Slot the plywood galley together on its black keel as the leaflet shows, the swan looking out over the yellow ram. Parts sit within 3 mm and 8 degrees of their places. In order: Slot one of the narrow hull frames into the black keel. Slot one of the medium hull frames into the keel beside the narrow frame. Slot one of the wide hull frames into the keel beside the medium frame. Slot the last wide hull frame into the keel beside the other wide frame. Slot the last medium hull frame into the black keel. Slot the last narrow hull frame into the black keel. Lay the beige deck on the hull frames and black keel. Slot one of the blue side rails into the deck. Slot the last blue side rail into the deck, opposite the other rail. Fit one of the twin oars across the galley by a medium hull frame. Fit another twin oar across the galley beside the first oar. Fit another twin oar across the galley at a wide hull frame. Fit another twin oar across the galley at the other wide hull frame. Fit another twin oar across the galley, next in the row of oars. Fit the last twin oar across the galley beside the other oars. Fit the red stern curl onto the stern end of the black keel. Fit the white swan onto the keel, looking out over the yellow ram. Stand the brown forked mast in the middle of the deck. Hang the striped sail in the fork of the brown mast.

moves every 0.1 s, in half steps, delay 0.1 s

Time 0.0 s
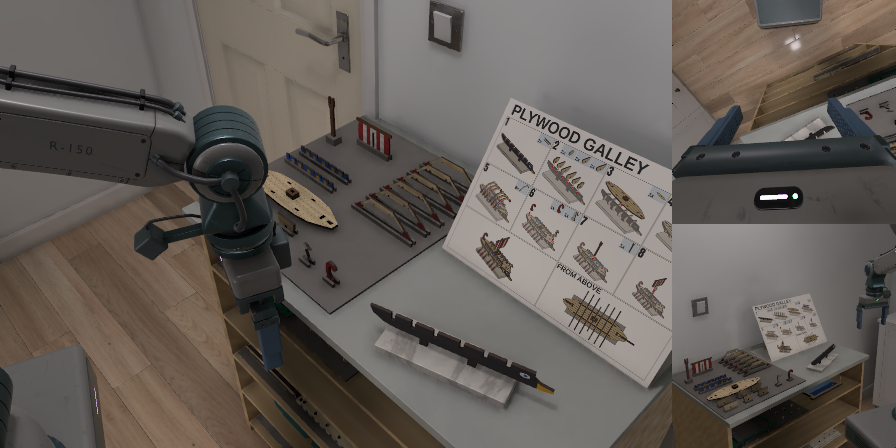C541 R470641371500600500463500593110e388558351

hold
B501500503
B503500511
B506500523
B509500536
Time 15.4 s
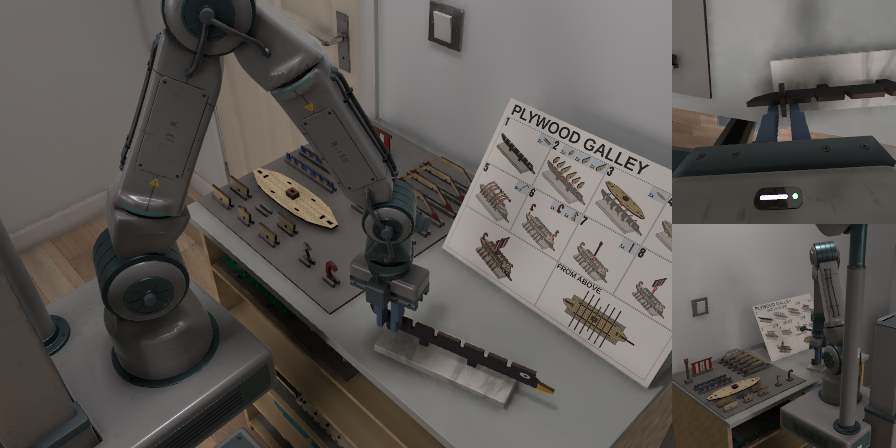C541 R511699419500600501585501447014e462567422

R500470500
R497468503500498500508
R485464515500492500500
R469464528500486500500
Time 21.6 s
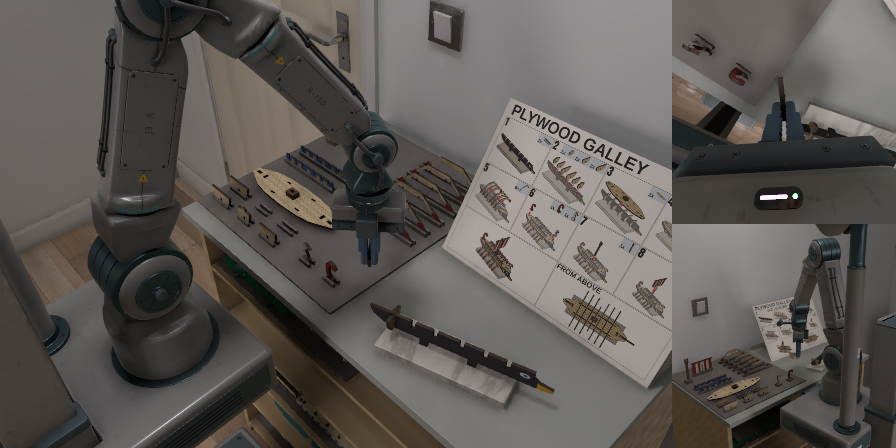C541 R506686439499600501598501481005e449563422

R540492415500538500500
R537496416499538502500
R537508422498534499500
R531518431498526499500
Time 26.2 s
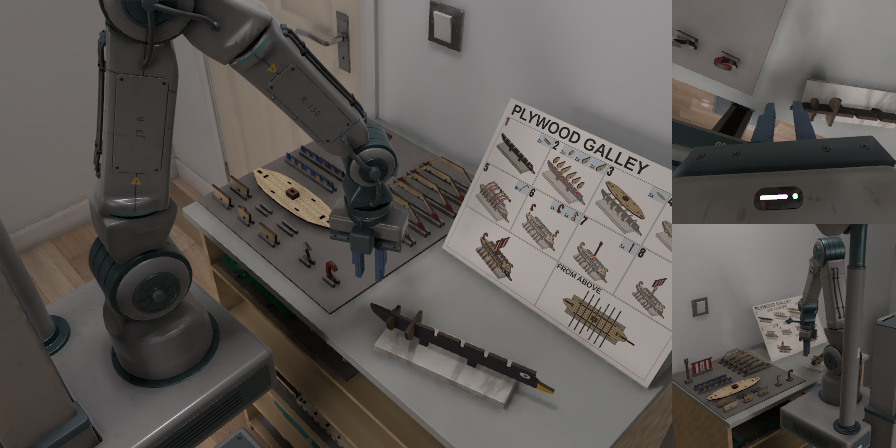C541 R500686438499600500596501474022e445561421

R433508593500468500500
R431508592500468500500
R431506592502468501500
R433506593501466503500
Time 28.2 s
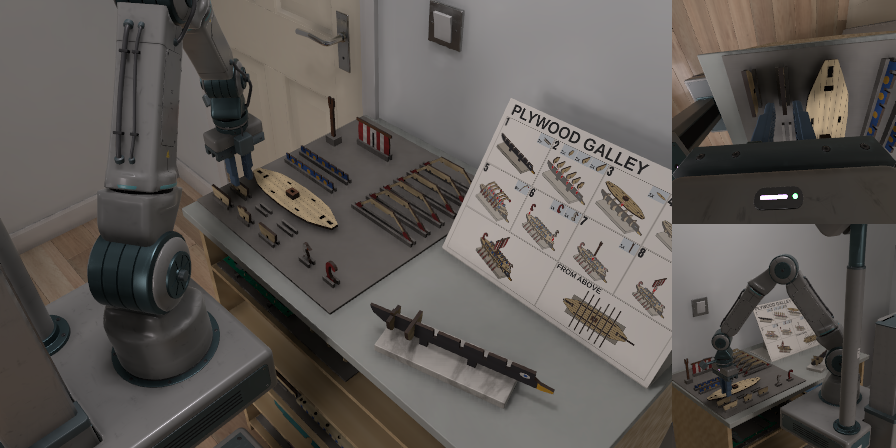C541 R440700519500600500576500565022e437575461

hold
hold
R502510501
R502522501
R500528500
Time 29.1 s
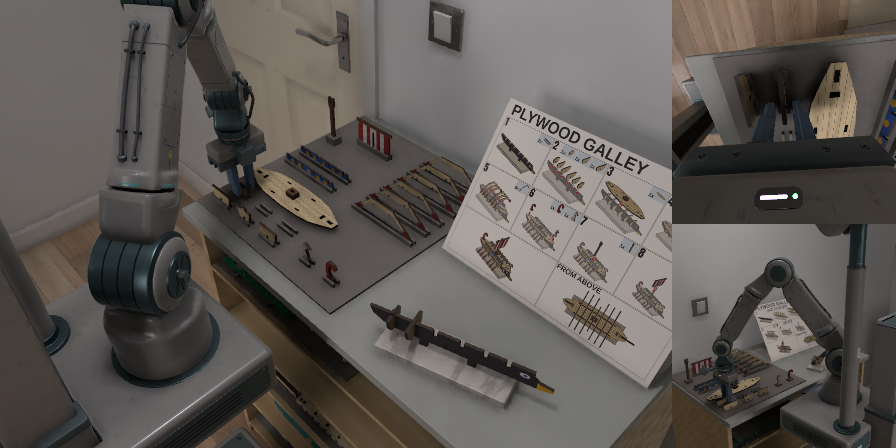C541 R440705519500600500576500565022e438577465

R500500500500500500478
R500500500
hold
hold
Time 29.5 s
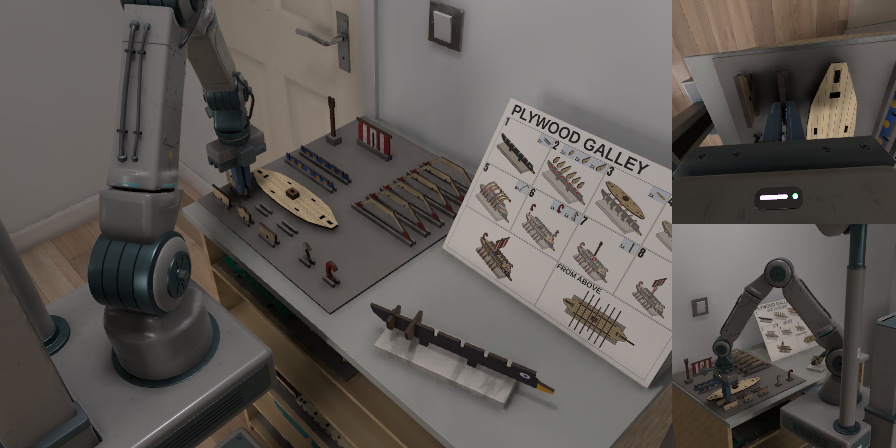C541 R440705519500600500576500565005e438577465

hold
hold
R500488500
R500478500
R500470500
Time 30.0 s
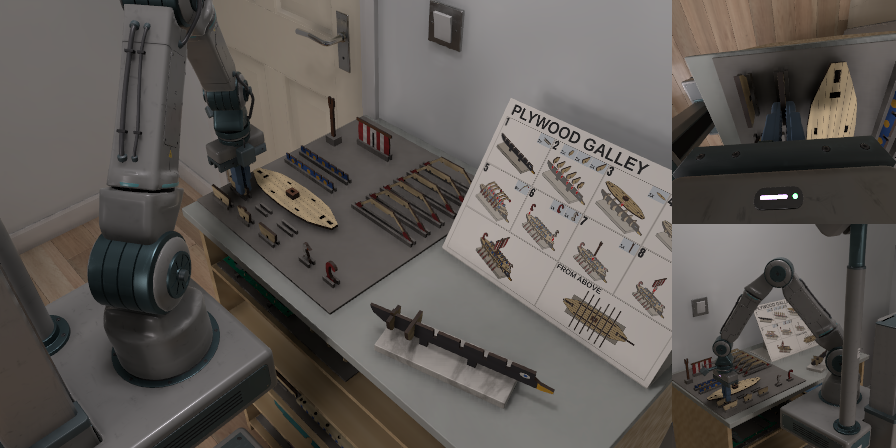C541 R440704519500600500576500565005e437576463

R503468497
R514464482500502500500
R528462464500506500500
R545468439500516500500
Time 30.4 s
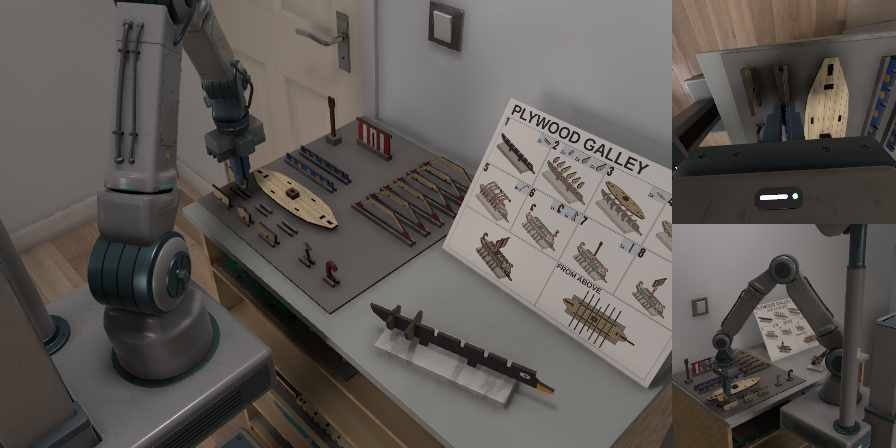C541 R442697517500600500576500564005e437572457

R560476423499524502500
R566484415499528502500
R570488412498530499500
R568490411498530499500
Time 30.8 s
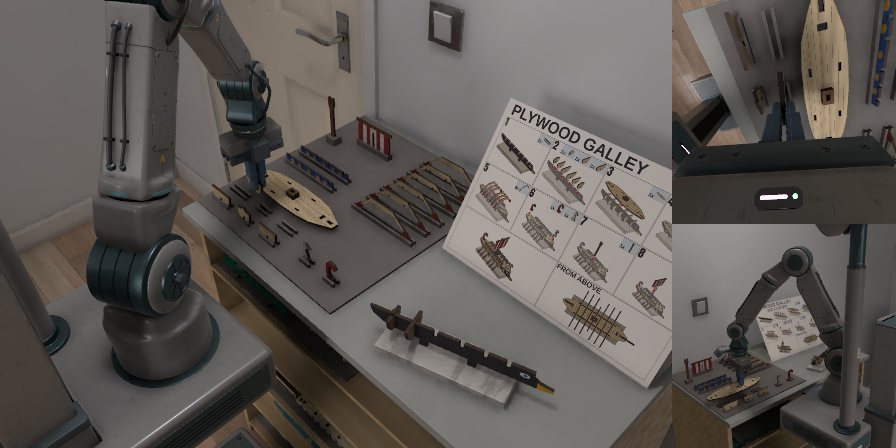C541 R454693501499600500586501551005e439566445

R568490411498532499500
R570490412500532500500
R570490412500530500500
R567490413500530500500
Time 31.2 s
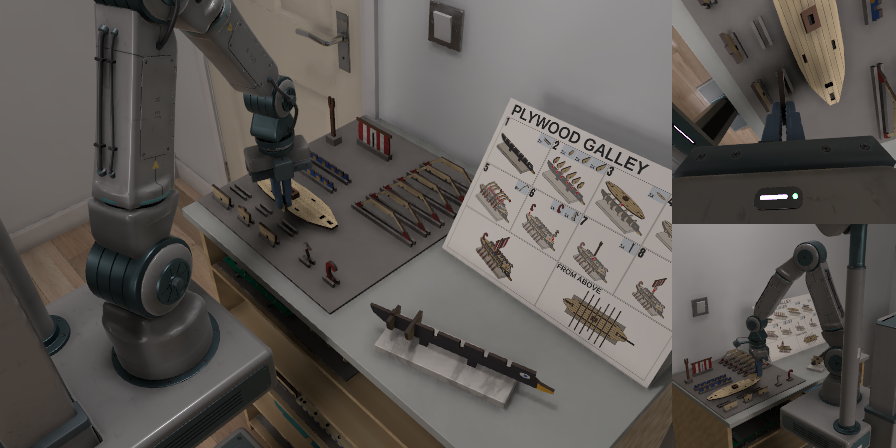C541 R468691483499600501595501530005e440563434

R567490413498530499500
R568492411498530499500
R570492412498530499500
R568492411498530499500
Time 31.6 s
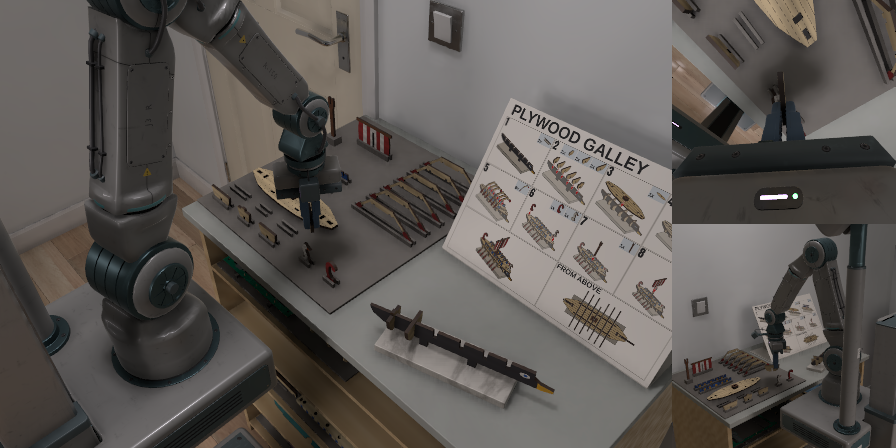C541 R482689465499600500600501509005e442562427

R568490411498530499500
R568490411500530500500
R570490412500532500500
R569490414498532499500
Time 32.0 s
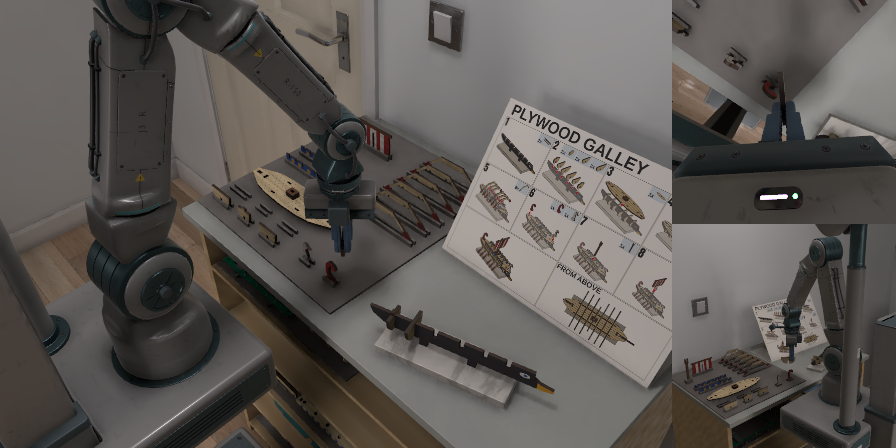C541 R496687447499600501599501487005e445562423

R567490413498530499500
R568492411498530499500e533506483
R568492411501530498500e537508485
R568494411500530500500e541510489
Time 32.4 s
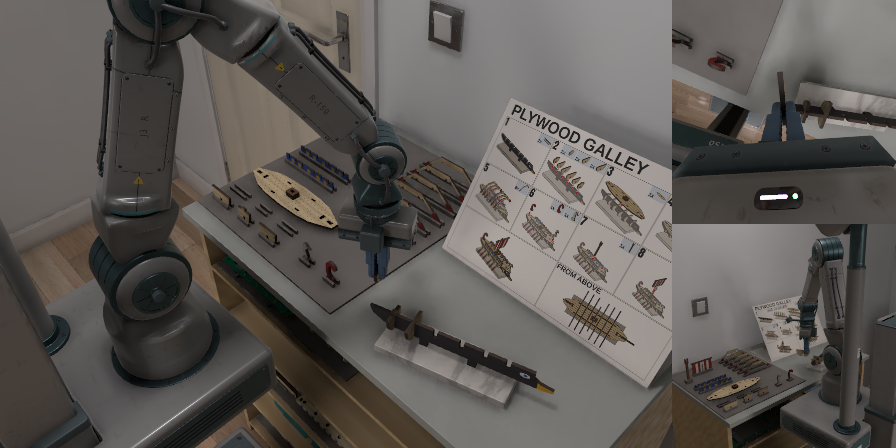C541 R511685429499600500594501465005e451563420

R566498415498528499500
R560512423498522499500
R550522438501516498500
R529528462
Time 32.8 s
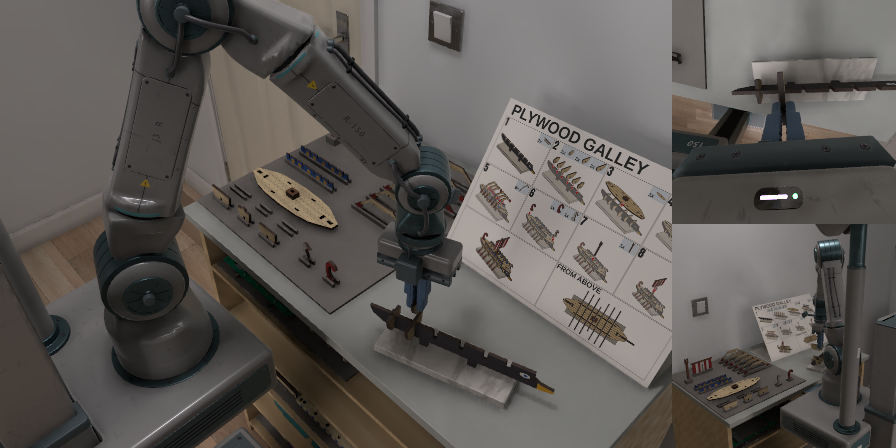C541 R524686412499600501586501449005e462567419

R513528484
R502518496498500499500
hold
hold
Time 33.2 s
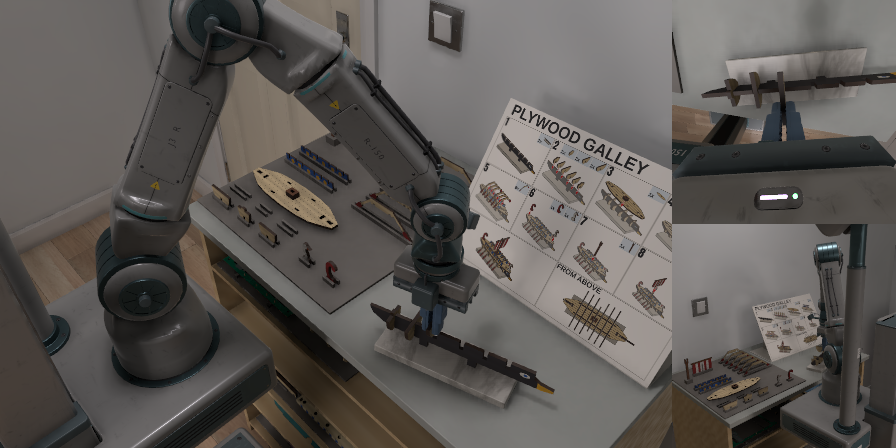C541 R526690409500600500585500447005e466568419

R499500502
R499504502
R499510502503500499500
R500512500
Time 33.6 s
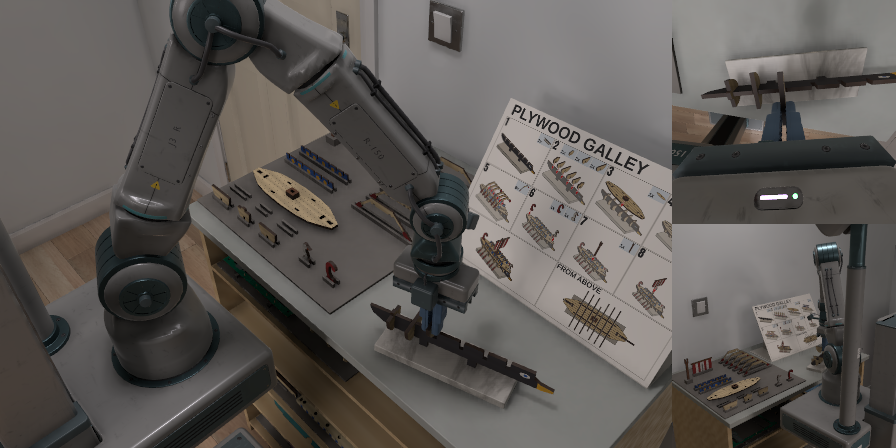C541 R526691409500600500585500447005e466569419

R500510500
R501510503
R499512502
R500512500
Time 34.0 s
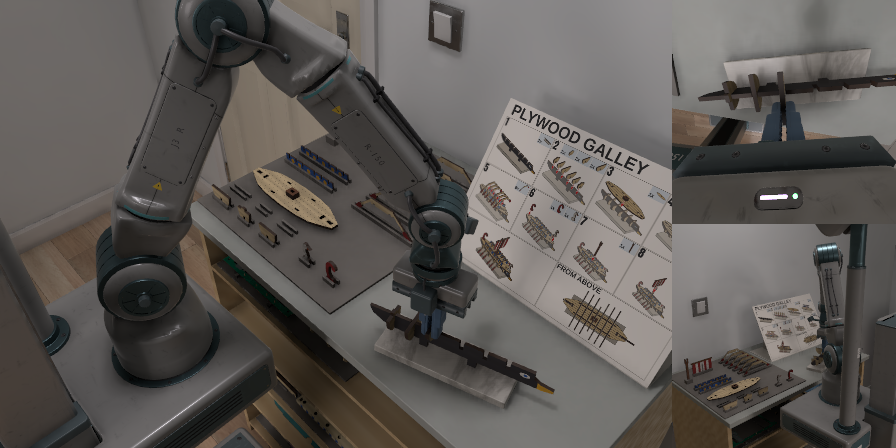C541 R526693409501600501585500447005e468569419

R500510500
R500510500
R500512500
R501512498
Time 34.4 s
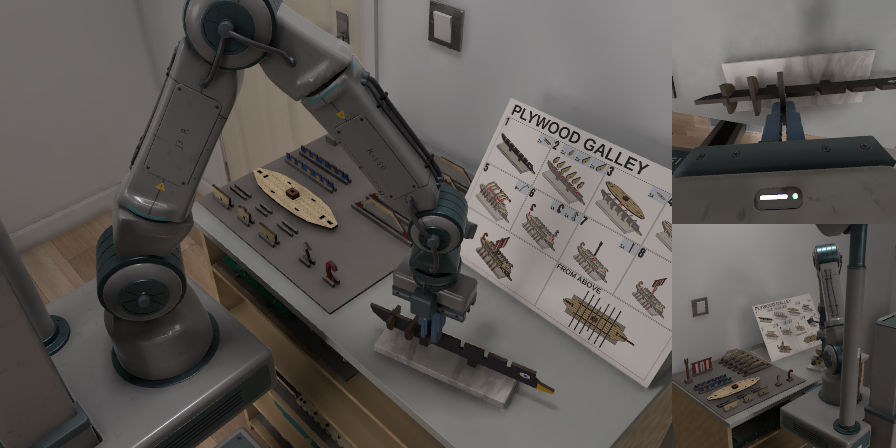C541 R526696409500600501585500447005e470570419

R501510498
R500510500
R500512500
R500512500
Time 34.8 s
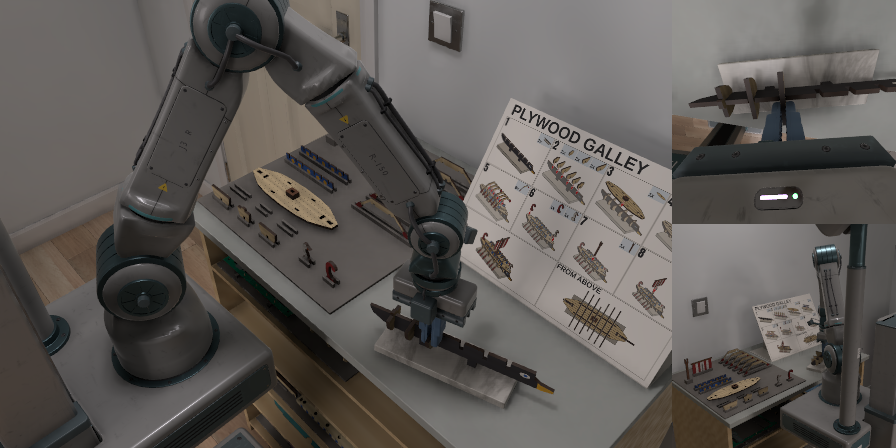C541 R526698409500600501585500447005e471571419

R500510500
hold
hold
hold
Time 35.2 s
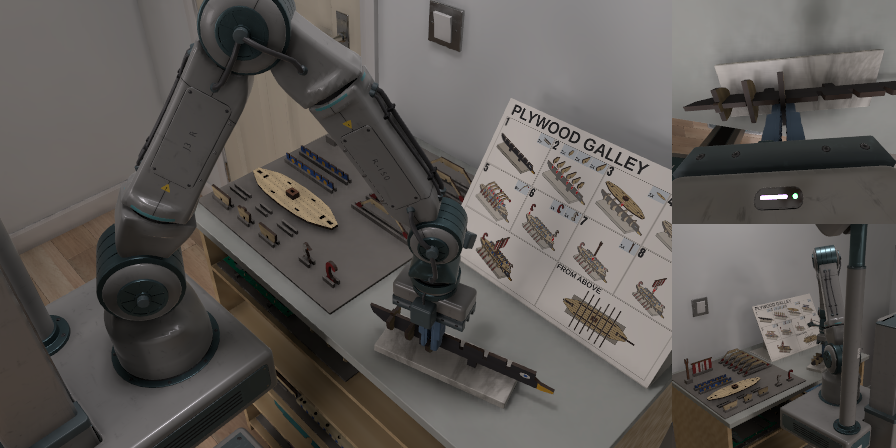C541 R526700409501600501585500447005e472572419

R500502500500500500510
R500502500500500500509
hold
hold
hold
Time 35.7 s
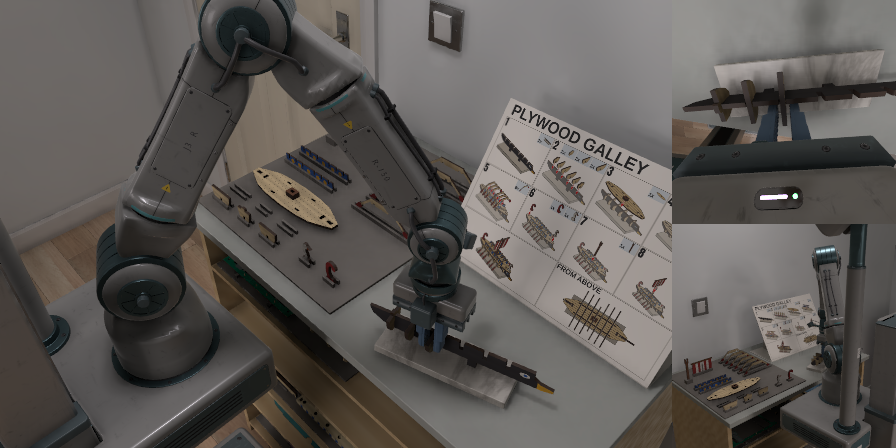C541 R526700409501600501585500447014e472572419

hold
R500478500
R497458501500500500508
R489442511500498500500
R477444523500494500500
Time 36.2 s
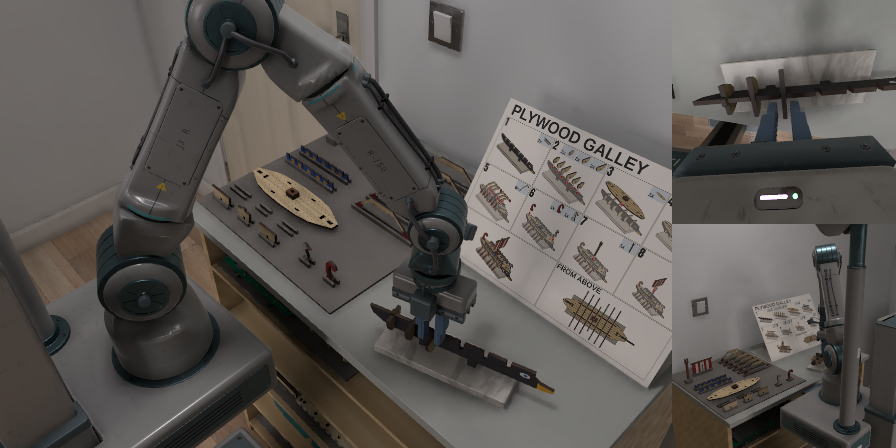C541 R525693410501600501585500447022e467569419

R458454549500484500500
R437470567500476500500
R427486580500472500500
R424496583499470502500
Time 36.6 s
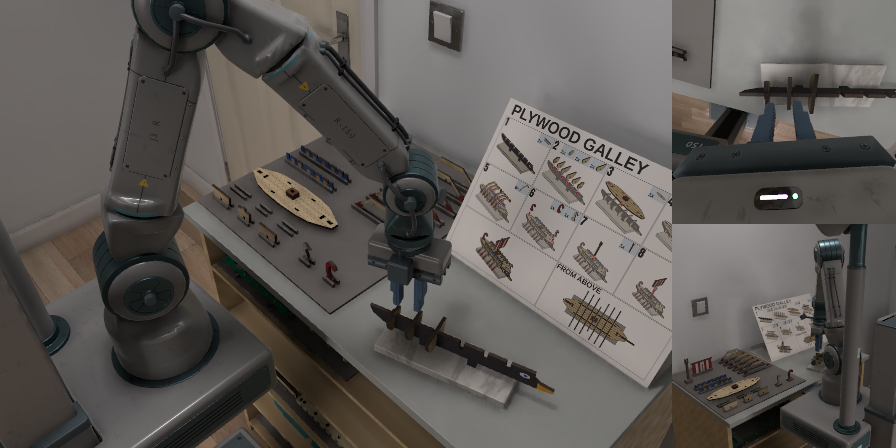C541 R514686422501600501592500461022e453563419

R423504585499470502500
R424506583500470500500
R424506583500470500500
R426506584500470500500
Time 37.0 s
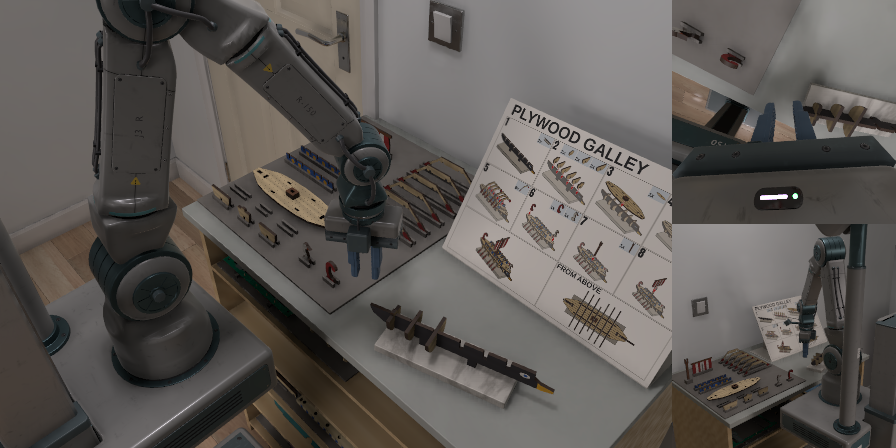C541 R498687439501600501598499481022e444561420

R424506583499470502500
R424506583501470503500
R424506583502468501500
R423506585500468500500
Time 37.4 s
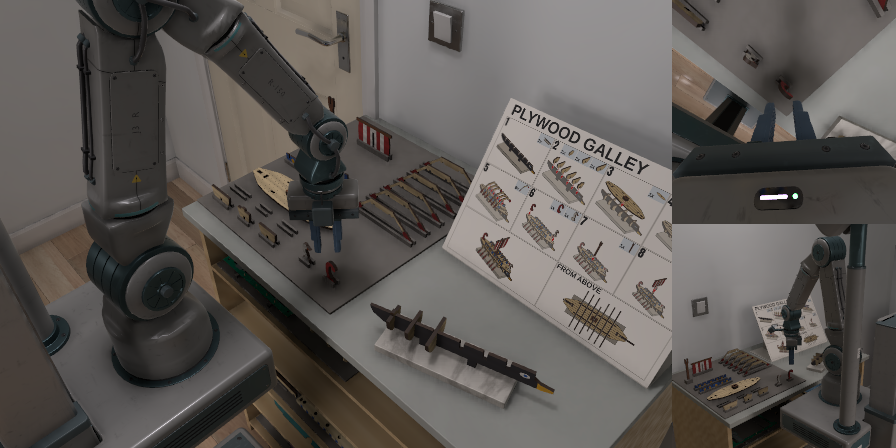C541 R483688456500600501600500504022e439560423

R423506585500470500500
R426506584502470501500
R424506583501470503500
R424506583499470502500
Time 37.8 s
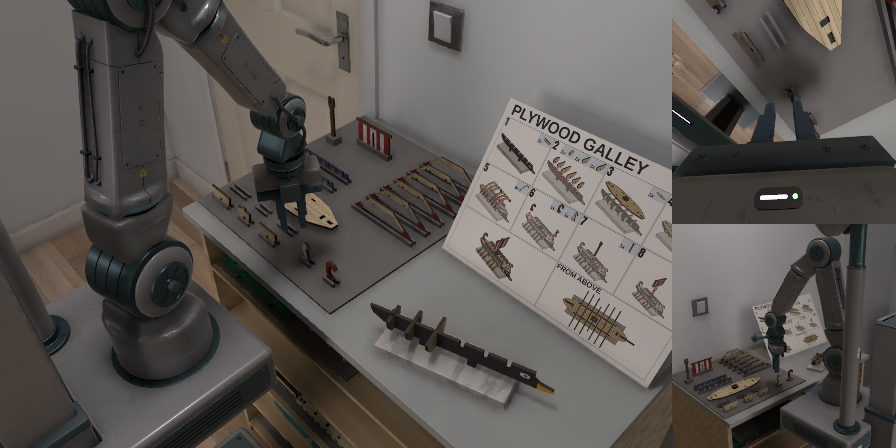C541 R467689474500600500597500525022e437561428

R423506585500470500500
R424506583502470501500
R424506583502470501500
R426506584500470500500
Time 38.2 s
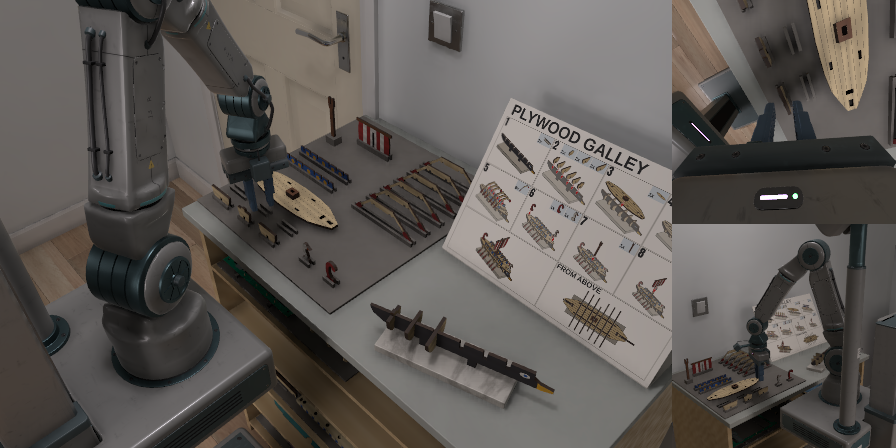C541 R451691491500600500589500546022e435563437

R426510584500470500500e500520556
R427514580499470502500
R436524571501476503500
R446532557502484501500
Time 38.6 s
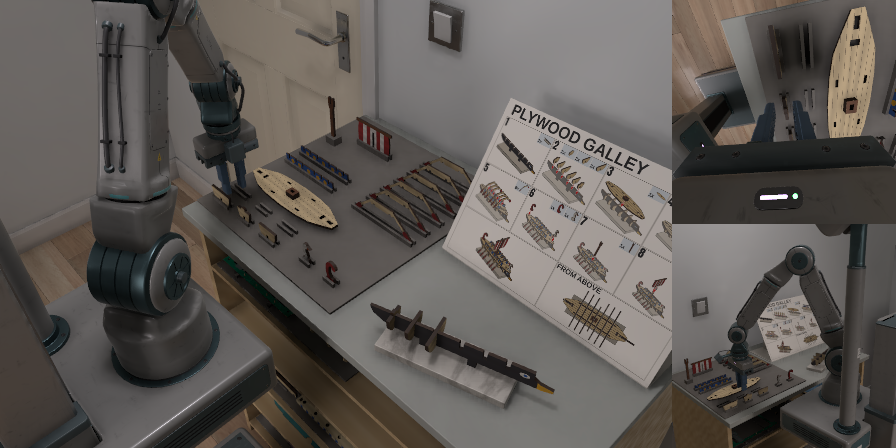C541 R436694507500600499578501563022e435568450

R468536534
R487532514500498500500
R499518502
R500506500
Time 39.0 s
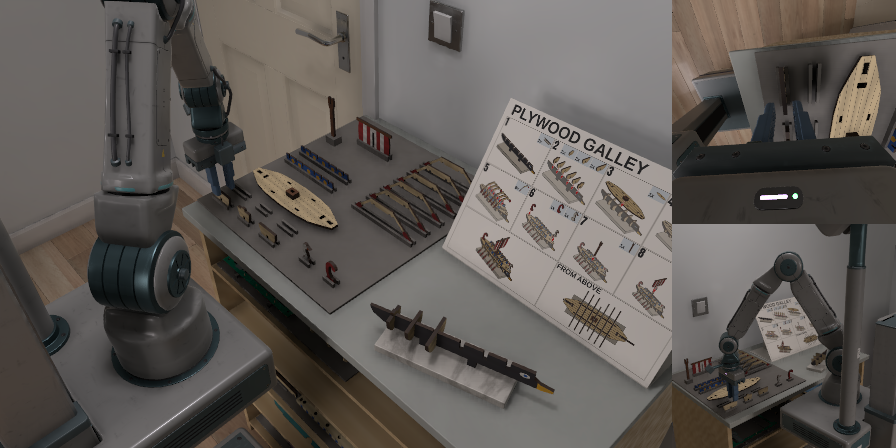C541 R432700512500600499576501565022e434572457

hold
hold
R502510501
R500520500502500501500
